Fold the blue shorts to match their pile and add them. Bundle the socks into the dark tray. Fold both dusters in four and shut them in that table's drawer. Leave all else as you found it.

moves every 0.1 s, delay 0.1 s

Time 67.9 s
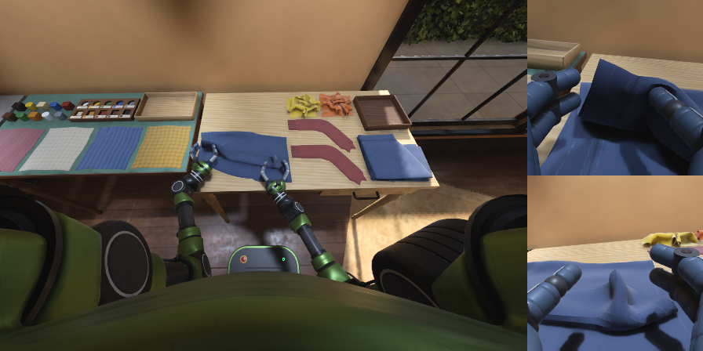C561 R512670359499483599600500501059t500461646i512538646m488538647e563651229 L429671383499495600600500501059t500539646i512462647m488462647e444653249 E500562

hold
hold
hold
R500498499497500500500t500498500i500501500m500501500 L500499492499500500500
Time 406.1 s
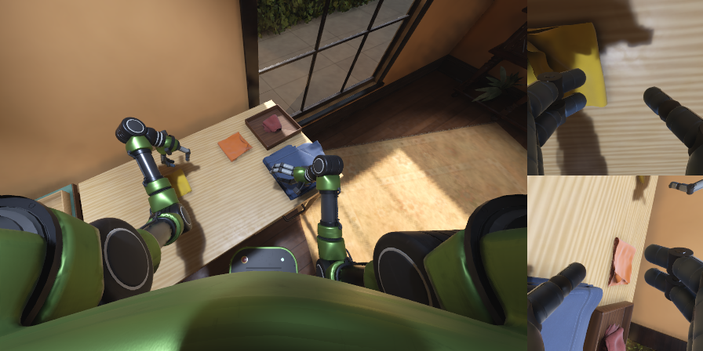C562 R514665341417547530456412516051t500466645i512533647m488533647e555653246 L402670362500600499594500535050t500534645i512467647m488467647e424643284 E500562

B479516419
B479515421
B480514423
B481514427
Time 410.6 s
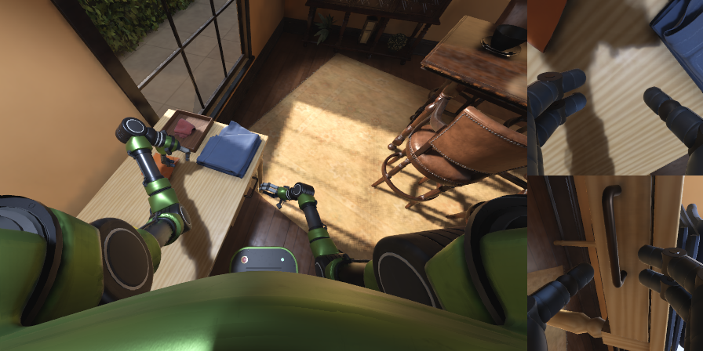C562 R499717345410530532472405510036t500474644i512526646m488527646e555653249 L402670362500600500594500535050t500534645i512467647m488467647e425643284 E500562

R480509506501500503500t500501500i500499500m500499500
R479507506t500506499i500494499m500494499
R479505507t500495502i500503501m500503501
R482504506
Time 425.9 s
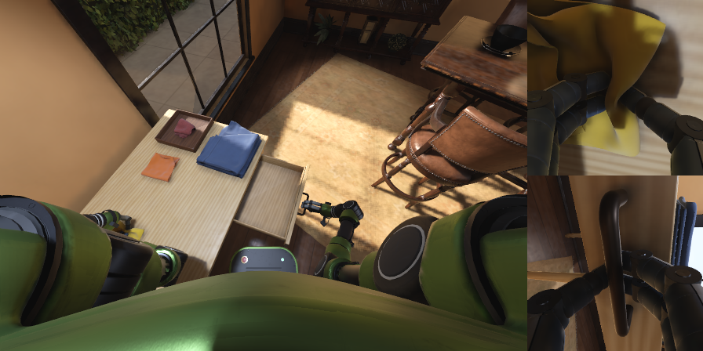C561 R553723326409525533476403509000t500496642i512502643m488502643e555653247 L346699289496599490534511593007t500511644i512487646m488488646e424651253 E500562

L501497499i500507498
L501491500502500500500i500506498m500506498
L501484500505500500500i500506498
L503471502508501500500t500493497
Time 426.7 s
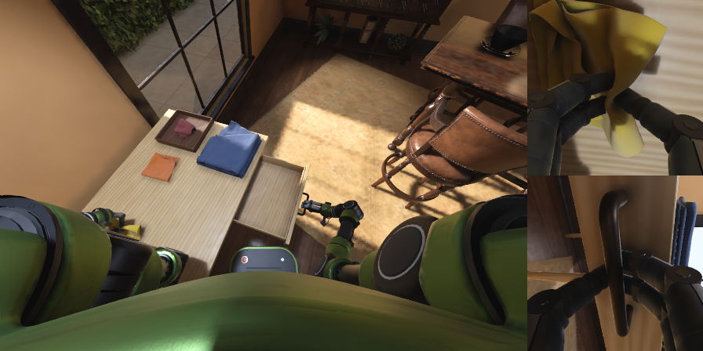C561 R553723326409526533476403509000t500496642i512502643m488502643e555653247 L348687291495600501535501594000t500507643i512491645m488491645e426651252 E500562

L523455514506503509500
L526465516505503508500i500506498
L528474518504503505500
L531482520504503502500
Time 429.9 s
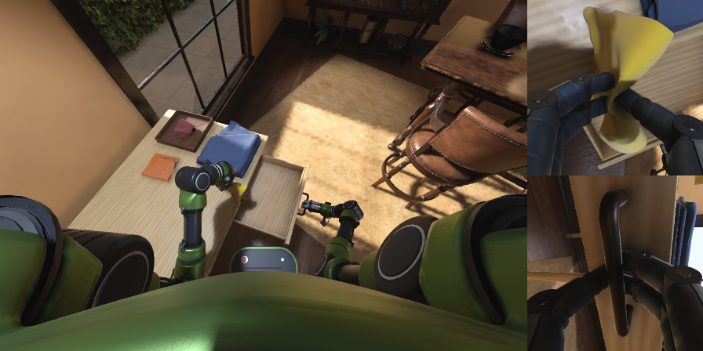C561 R553723326409525533476403509000t500496642i512502643m488502643e554653247 L466662332504598519569483570000t500507643i512491645m488491645e443652233 E500562

L547505512497503500500
L547509512496503500500
L546511513496502501500
L546514514496502500500
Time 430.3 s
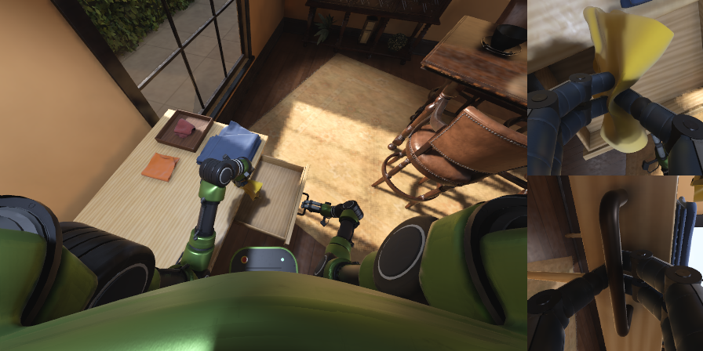C561 R553723326409525533476403509000t500496642i512502643m488502643e554653247 L482664336505599515572486568000t500507643i512491645m488491645e443653243 E500562

L546515515496502500500
L546517515496503500500
L544517516496503501500
L538515514496502500500
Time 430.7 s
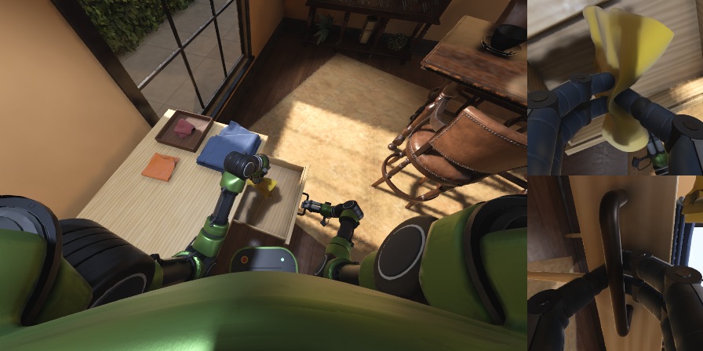C561 R553723326409525533476403509000t500496642i512502643m488502643e554653247 L498669341504599510573490567000t500507643i512491645m488491645e448653254 E500562

L530511511497501500500
L518507506
hold
hold
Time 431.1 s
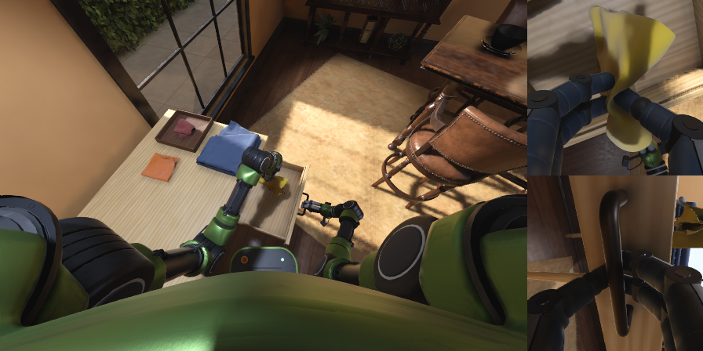C562 R553723326409525533476403509000t500496642i512502643m488502643e554653246 L509674345503600505575494566000t500507643i512491645m488491645e453651262 E500562

hold
hold
hold
L499499499
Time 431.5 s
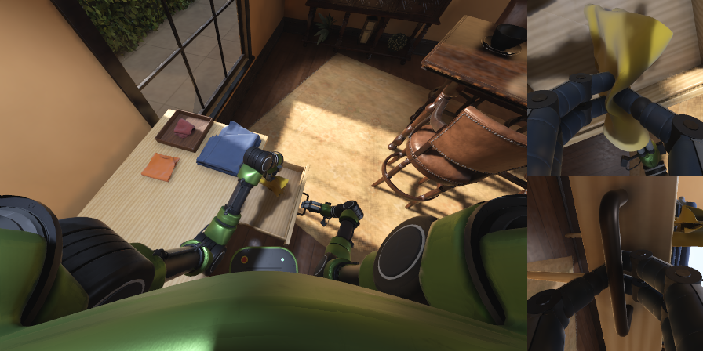C562 R553723326409525533476403509000t500496642i512502643m488502643e554653247 L510674346504600506575493566000t500507643i512491645m488491645e453651262 E500562

L498499499
hold
hold
hold
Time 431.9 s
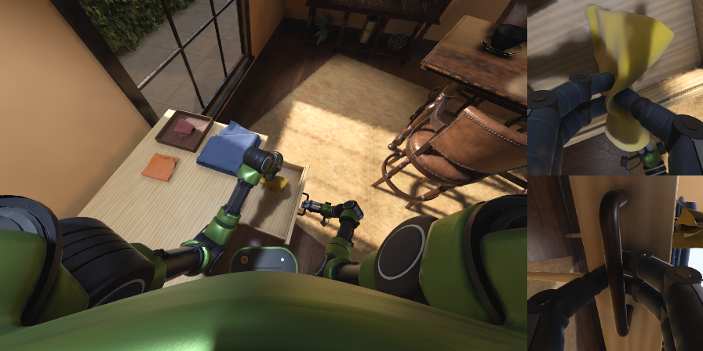C562 R553723326409525533476403509000t500496642i512502643m488502643e554653247 L510674346504600506575493566000t500507643i512491645m488491645e453651262 E500562

hold
hold
hold
hold
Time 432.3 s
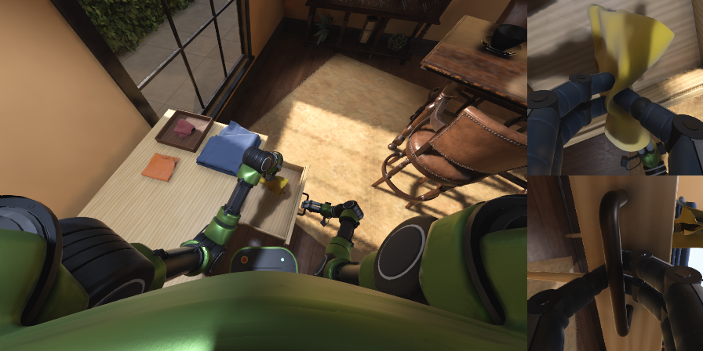C562 R553723326409525533476403509000t500496642i512502643m488502643e554653247 L510674346504600506575493566000t500507643i512491645m488491645e453651262 E500562

hold
hold
hold
hold
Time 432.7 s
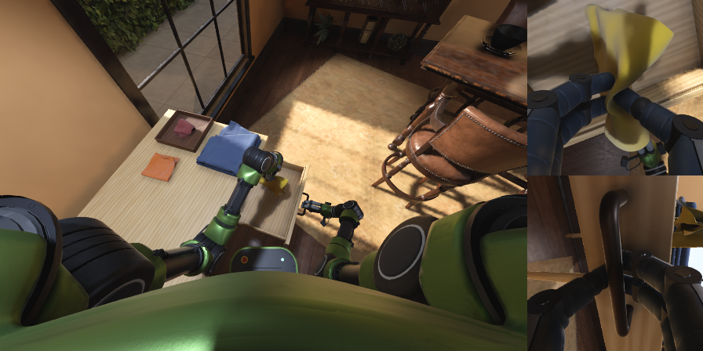C562 R553723326409525533476403509000t500496642i512502643m488502643e554653247 L510674346504600506575493566000t500507643i512491645m488491645e453651262 E500562

hold
hold
hold
hold
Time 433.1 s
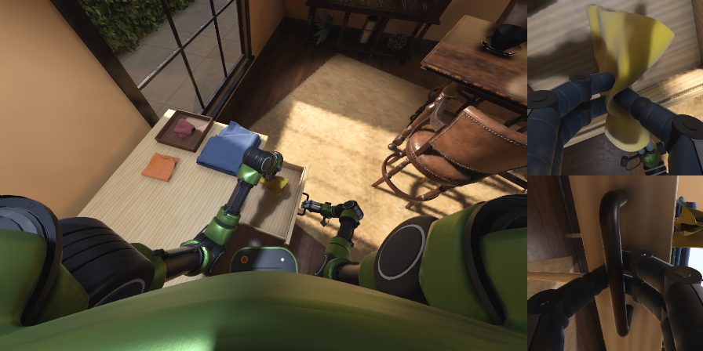C562 R553723326409525533476403509000t500496642i512502643m488502643e554653247 L510674346504600506575493566000t500507643i512491645m488491645e453651262 E500562

hold
L498501494
L495502488500501500500
L493505482499501501500
L491508478
L491512476498501501500
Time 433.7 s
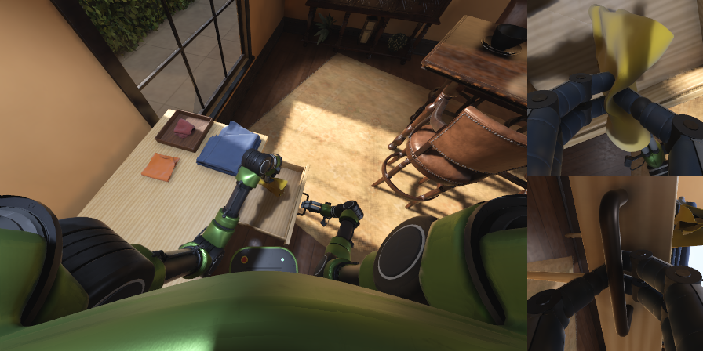C562 R553723326409525533476403509000t500496642i512502643m488502643e554653246 L508675343504600505575494566000t500507643i512491645m488491645e452652259 E500562

L491515477498501501500
L492517479498501501500
L492519481498501502500
L494521484497500502500
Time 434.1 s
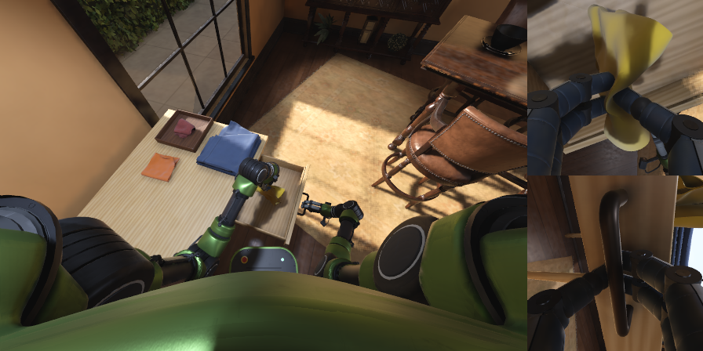C561 R553723326409525533476403509000t500496642i512502643m488502643e554653247 L506680336502600503576496565000t500507643i512491645m488491645e448653253 E500562

L496523488497500502500
L499523497
L503521506499499501500
L506519515t500493497
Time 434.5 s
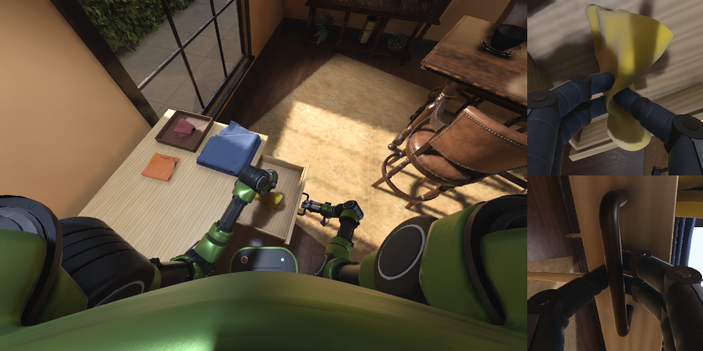C561 R553723326409525533476403509000t500496642i512502643m488502643e554653247 L504688332500600500576500565000t500507643i512491645m488491645e446653249 E500562

L508518520
L509517521501499499500
L509516521501499499500
L509515520
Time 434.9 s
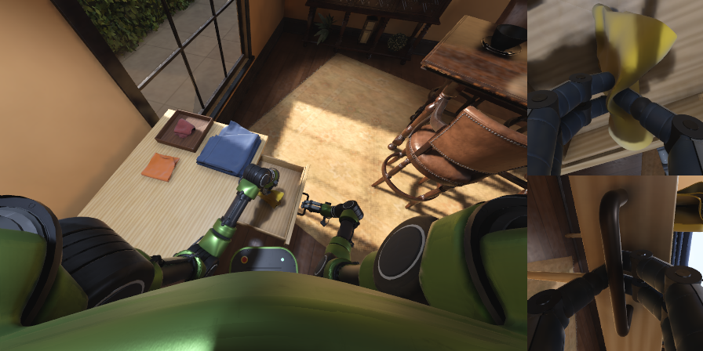C561 R553723326409525533476403509000t500496642i512502643m488502643e554653247 L507695338500600500575501566000t500507643i512491645m488491645e449653254 E500562

L509515521500499500500
L509514521
L509514521501499500500
L508514521501499500500
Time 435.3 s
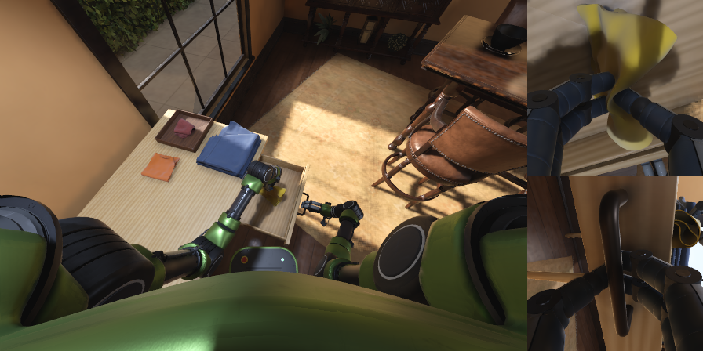C561 R553723326409525533476403509000t500496642i512502643m488502643e554653247 L510700345500600499575501567000t500507643i512491645m488491645e452652260 E500562

L508515521i500507497
L508515521
L509515521
L508515520
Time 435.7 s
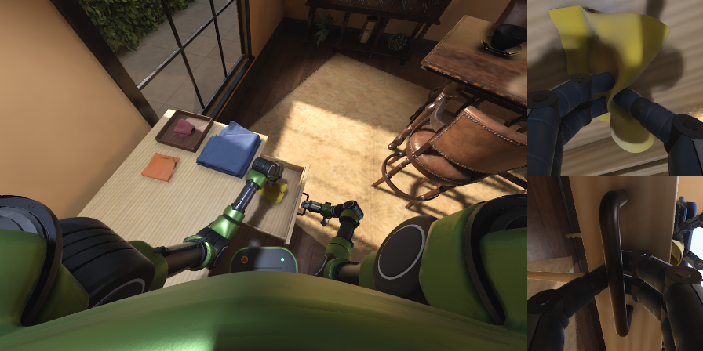C562 R553723326409525533476403509000t500496642i512502643m488502643e554653247 L513706353500600500574501567000t500507643i512491645m488491645e456650267 E500562

L508515520501499499500
L508515520
L508515520500499500500
L508516520500499500500
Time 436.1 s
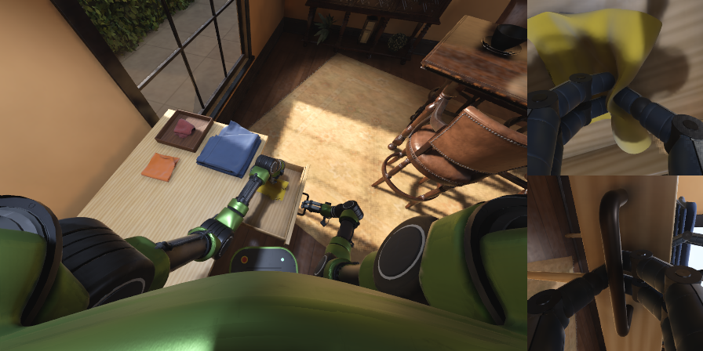C562 R553723326409525533476403509000t500496642i512502643m488502643e554653246 L516711360500600500574500568000t500507643i512491645m488491645e460648274 E500562

L508515520
L507513516
L505509512
L503505507
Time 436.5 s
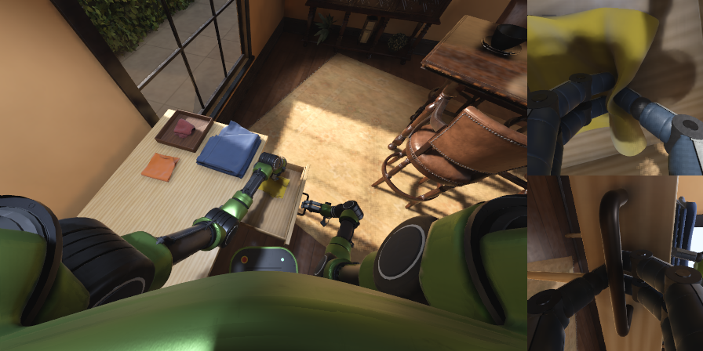C562 R553723326409525533476403509000t500496642i512502643m488502643e554653246 L519717367500600499573501568000t500507643i512491645m488491645e464644281 E500562

hold
hold
hold
L500500499i500506498
L501501500t500500499i500500499m500500499
